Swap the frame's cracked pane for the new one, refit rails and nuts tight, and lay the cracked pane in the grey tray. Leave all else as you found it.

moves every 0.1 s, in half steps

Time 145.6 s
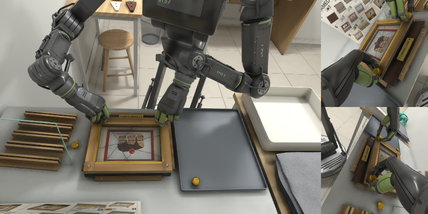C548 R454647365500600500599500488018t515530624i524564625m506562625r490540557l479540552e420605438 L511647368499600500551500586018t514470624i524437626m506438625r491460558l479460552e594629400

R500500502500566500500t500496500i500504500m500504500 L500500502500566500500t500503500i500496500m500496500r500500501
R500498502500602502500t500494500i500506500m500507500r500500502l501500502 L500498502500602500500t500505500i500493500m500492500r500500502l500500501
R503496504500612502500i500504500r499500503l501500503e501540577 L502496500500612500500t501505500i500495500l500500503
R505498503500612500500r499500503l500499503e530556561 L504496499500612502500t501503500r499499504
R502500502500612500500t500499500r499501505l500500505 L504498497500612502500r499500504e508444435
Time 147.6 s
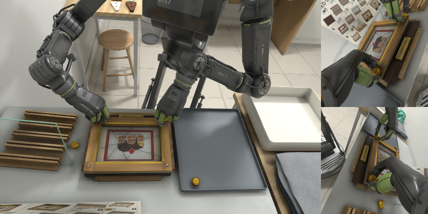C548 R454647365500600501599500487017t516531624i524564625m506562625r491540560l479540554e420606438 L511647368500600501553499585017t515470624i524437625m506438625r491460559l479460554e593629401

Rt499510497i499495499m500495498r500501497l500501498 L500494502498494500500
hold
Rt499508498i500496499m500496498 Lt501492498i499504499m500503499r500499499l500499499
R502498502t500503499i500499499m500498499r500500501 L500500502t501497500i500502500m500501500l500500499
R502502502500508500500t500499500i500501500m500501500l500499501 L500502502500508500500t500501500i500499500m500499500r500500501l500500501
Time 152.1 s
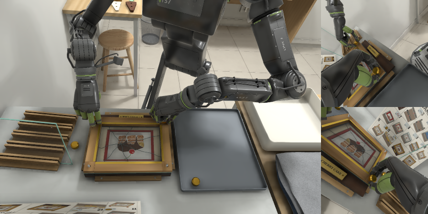C548 R454647366499600501527501404017t516531624i524563625m506563625r490540564l479539557e424618458 L511647367501600500599499486017t513468623i524436625m506437624r490460563l479461557e606611380

R498498500499388496500t500508498m500495499r500500497l501501498 L501500504500388500500t503491498l501500498
R498498500499386496500i499495498m500495498r500500497l500500498e482462440 L501500504500386500500r500500497l500500498
R500496500500384498500r500500497l500500498 L498498502500382500500l500500498
R500492500500388498500r500500497l500500498 L498494502500386500500i499506499r500499497l500500498
R500490500500426498500 L500492502498426500500
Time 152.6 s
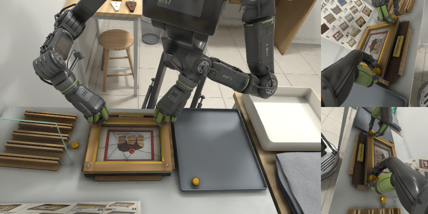C548 R454647365499600500597501476017t516531624i523563625m506563625r491540559l479540554e420607441 L511647368500600501561499579017t514469624i524436625m506438624r490460559l479461554e596628399

R502494502500472498500t499508498r500501498l500501498 L500494502498470500500r500499498l500499498
hold
Lt502492498i499504499m500501500r500499498
Rr499501499l500501499 Lt501494498l500499499
Lm500501500r500498499
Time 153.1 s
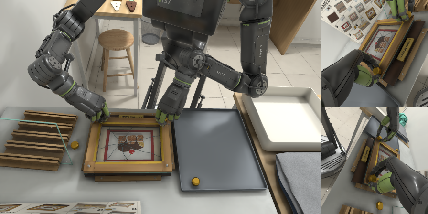C548 R454647365500600500599500488017t515530624i523563625m506563625r490541557l479541552e420606438 L511646368500600500550500587017t515469624i524436626m506437625r490459556l478459552e592630401

hold
Rt499509497i500496499m500496499r500501499 L500496500
R500496502
L500496502
hold
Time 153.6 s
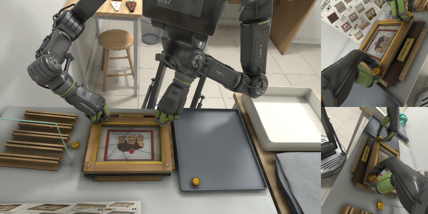C548 R454647365500600500599500488017t514531624i524563625m506564625r490542556l478542551e420606438 L511646368500600500550500587017t515469624i523436625m506438625r490457556l478459551e592630401

hold
R500494502 L500494502
R500492502t502508498l500500499 L500490502
R500490502 L500488500
R500488502 L502490502500502500500
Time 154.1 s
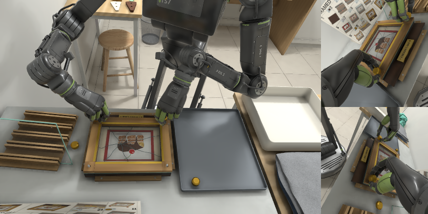C548 R454646365500600500599500488017t515531624i524563625m506564625r490542556l478542551e420606438 L510645368499600500550500587017t515469624i523436626m506437625r490457556l478459551e591630401

R496490501500514500500 L510492508500512500500
R492492502500530500500 L517492515500526500500
R484494503500550500500 L529492521500542500500
R478492504500566502500 L538494527500554500500
R474494505500574502500 L541496533500560500500
